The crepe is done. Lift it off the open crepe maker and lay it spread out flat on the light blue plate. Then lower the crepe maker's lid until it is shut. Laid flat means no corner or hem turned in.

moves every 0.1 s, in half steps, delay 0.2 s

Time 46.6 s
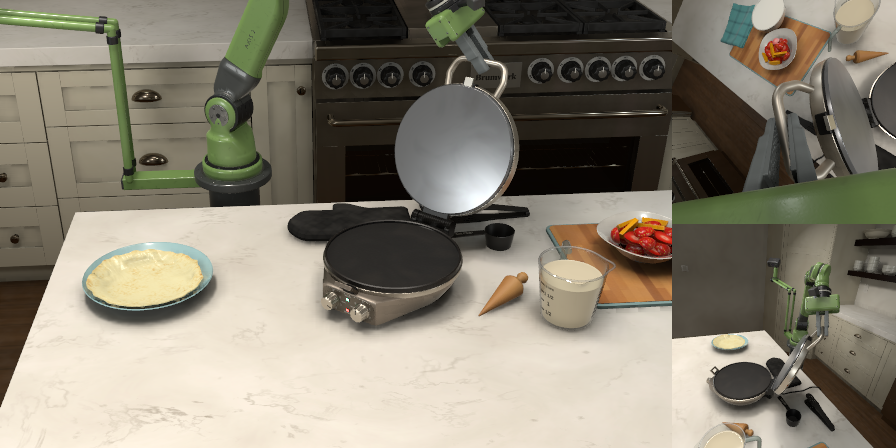C528 R566636644557581483442524422012

R446466426
R438470415
R437478411498500501500
R437488411
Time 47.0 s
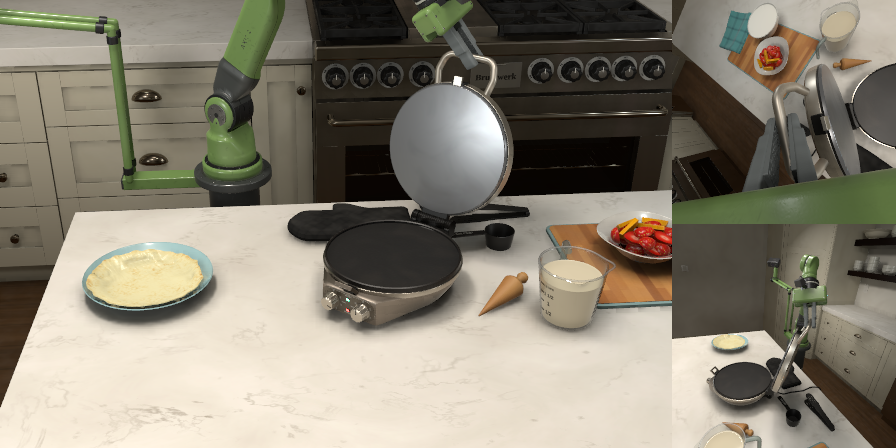C528 R556629631557580483443525422012

R437496409
R435506409
R435512409
R437522411498500501500
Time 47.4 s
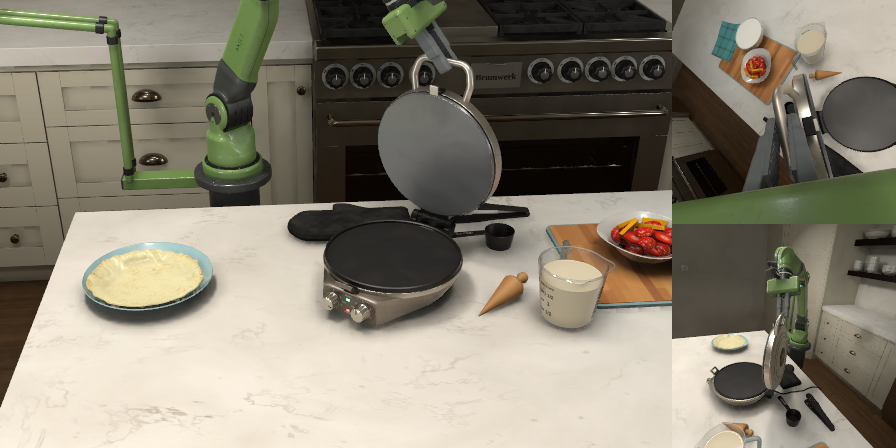C528 R542626612557581483443524422012

R438530414
R442538416
R441544418498500501500
R446552424
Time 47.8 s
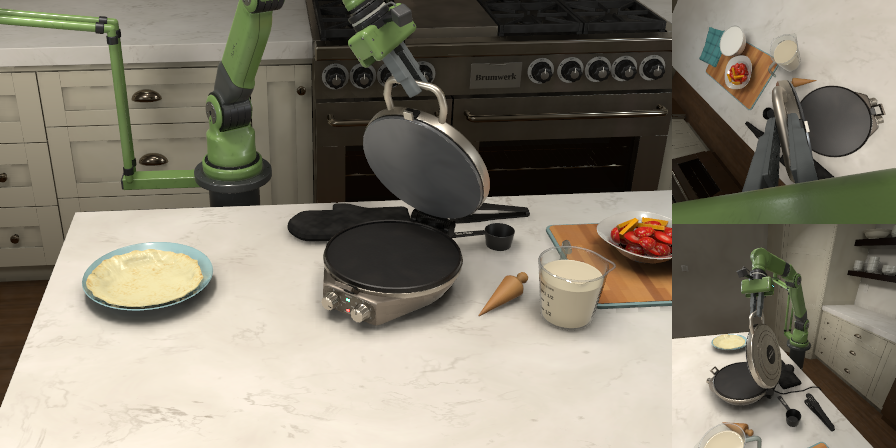C528 R528631593557581483443524422012

R448560426
R452566431
R456572434498500501500
R458578441
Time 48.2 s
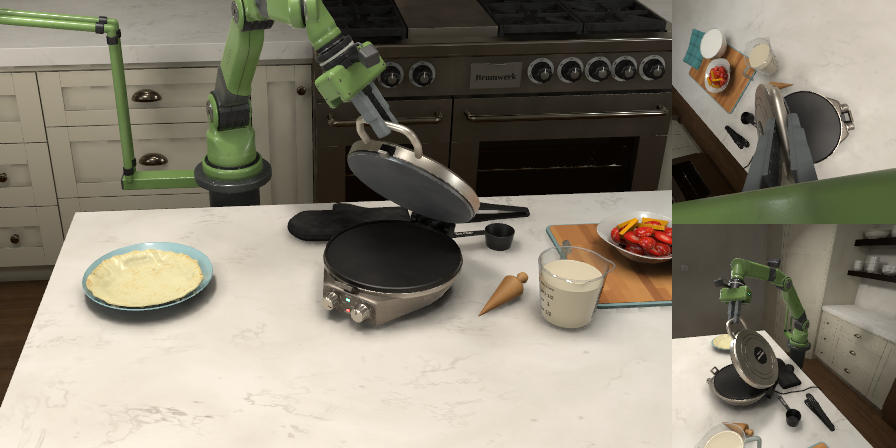C528 R516644576556581482443523422012

R462586444
R466588451
R471590458
R477586468
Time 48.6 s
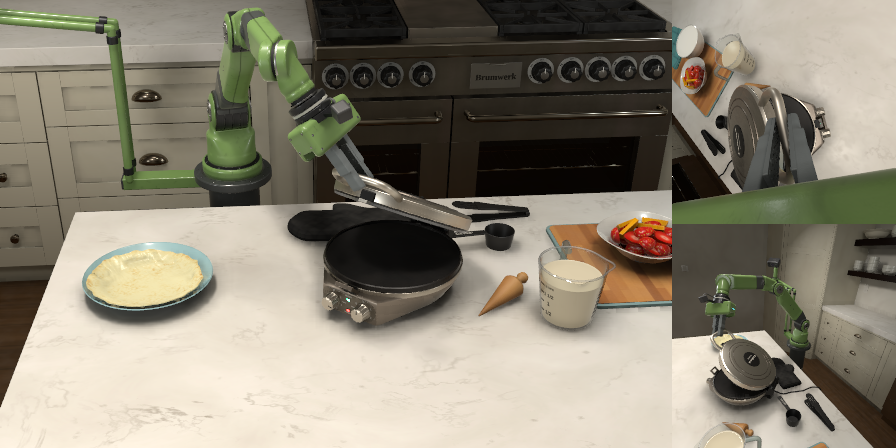C528 R506661563556581482443522421012

R483578475
R488566483
R493554488498500501500
R496544493
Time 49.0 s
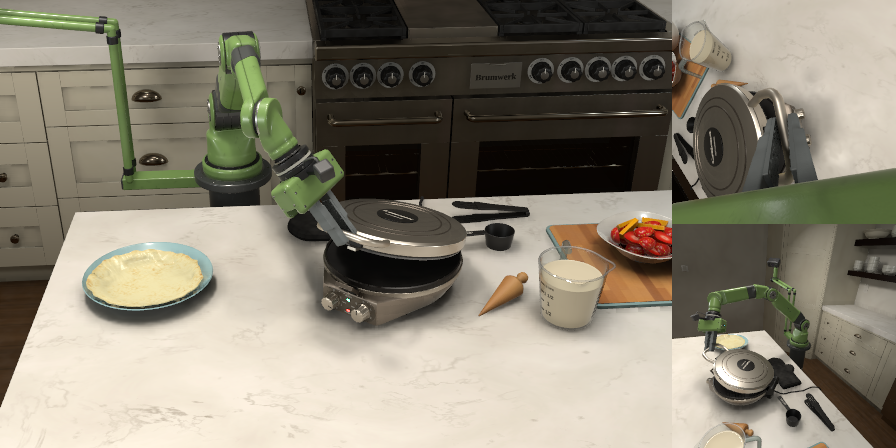C528 R501680556556581482443522421012

R497536495500500502500
R499530496
R499526498
R499520498
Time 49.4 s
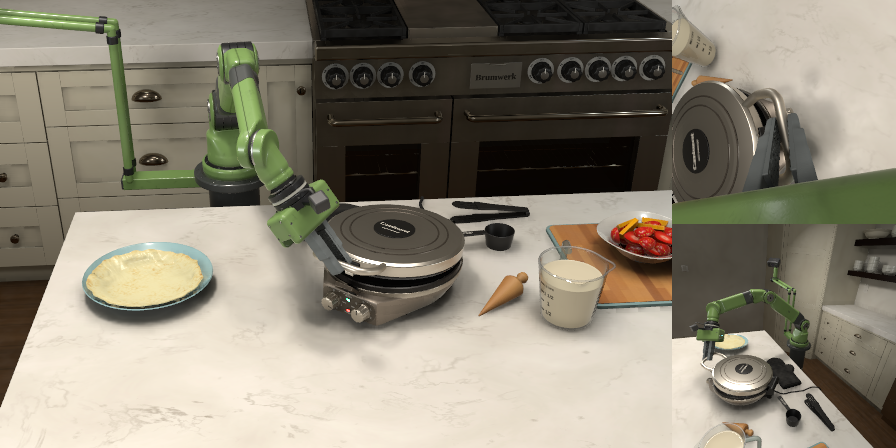C528 R500689554556581481442521421012

R500516498
hold
hold
R500506498500500502510
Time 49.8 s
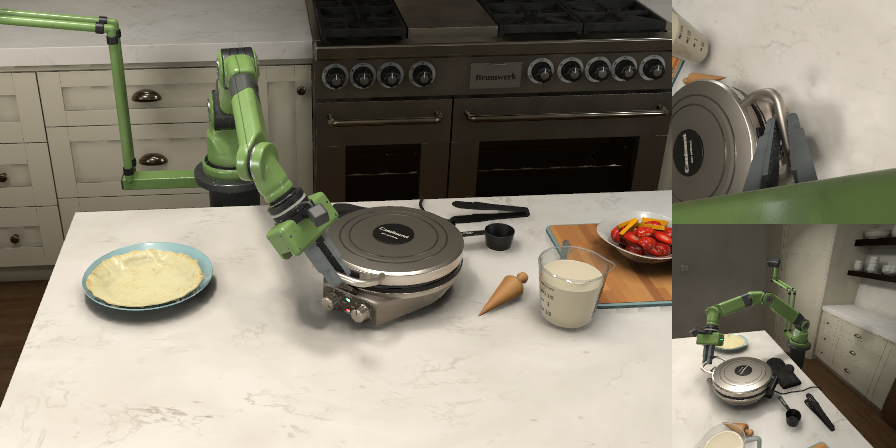C528 R500693554556581481442521421012

R500502498500500502514
hold
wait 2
R498498501
R491486504
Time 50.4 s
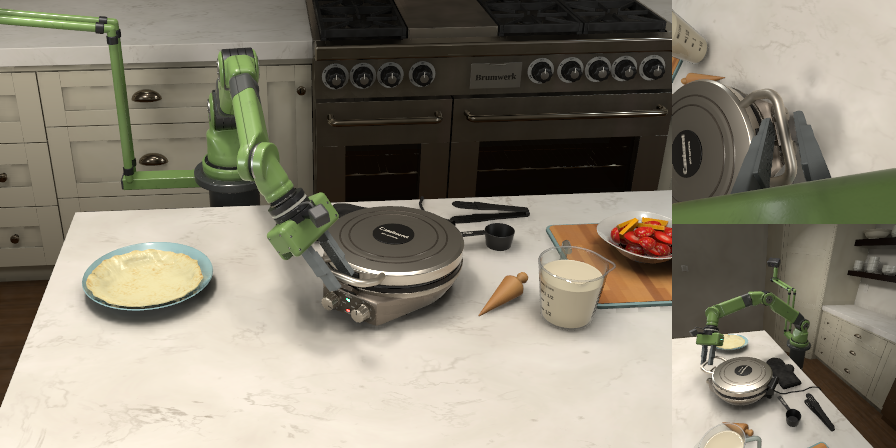C528 R500693554555581481442521421026

R482472508500500500509
R470456514
R464442522500500500540
R467436535500500500540
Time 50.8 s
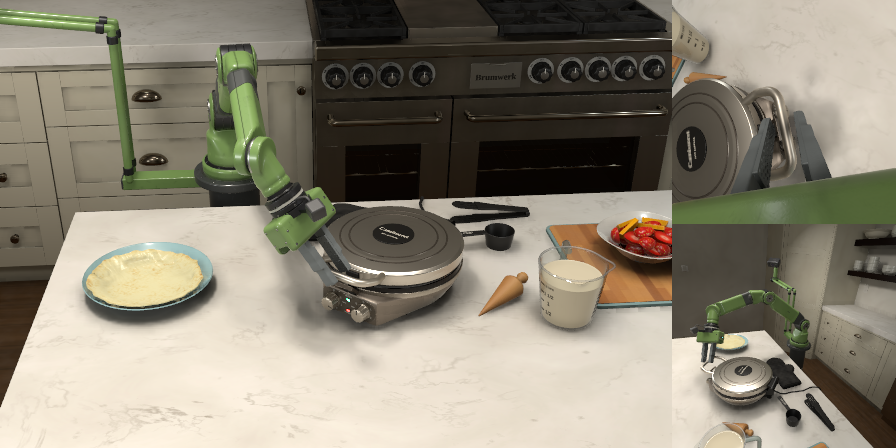C528 R497689555555581481442521421026

R473438545500500500540
R479446546500500500540
R487460538502500500540
R493480521502500500528
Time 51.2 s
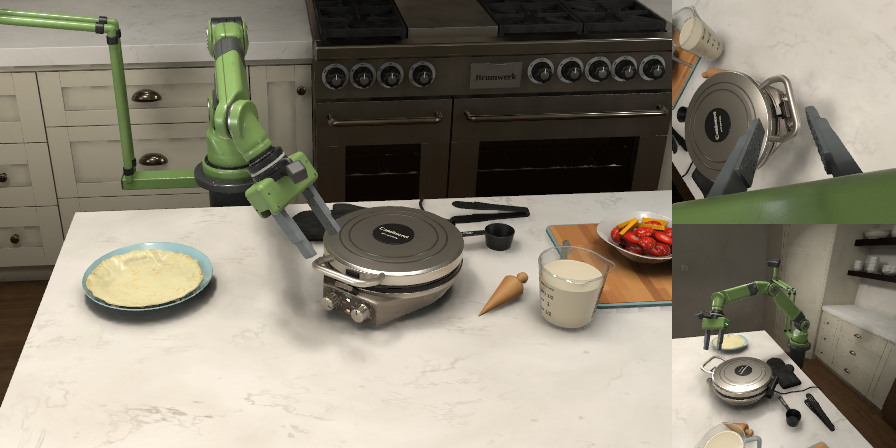C528 R490675563555581480442520421069

hold
hold
hold
hold
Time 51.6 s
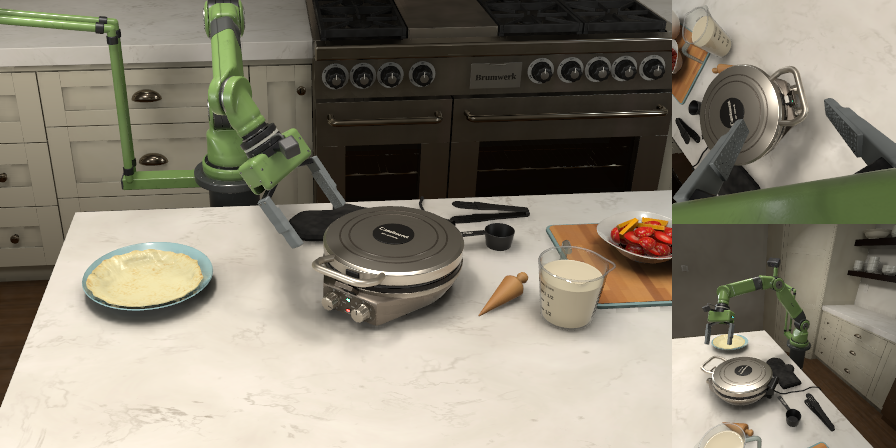C528 R489671567555581481442521421104

hold
hold
hold
hold
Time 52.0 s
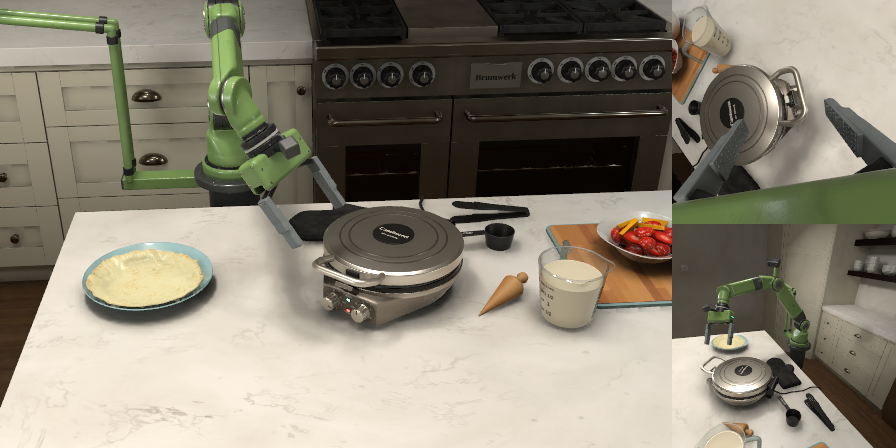C528 R489671567555581481442521421104

hold
hold
hold
hold
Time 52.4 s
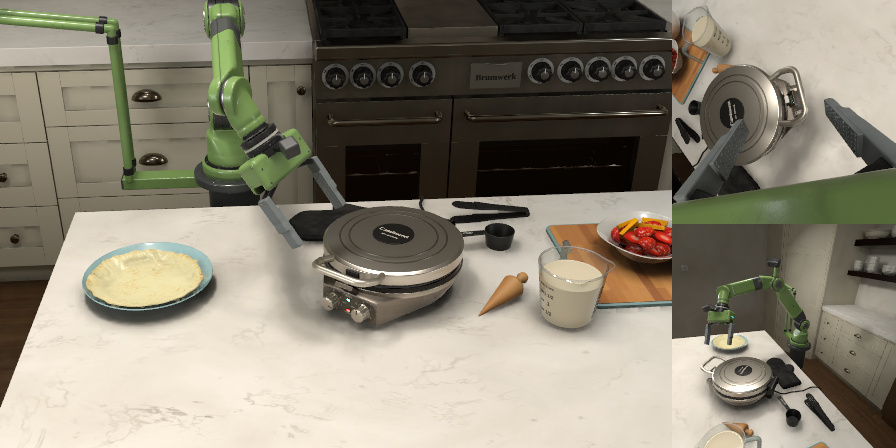C528 R489671567555581481442521421104

done
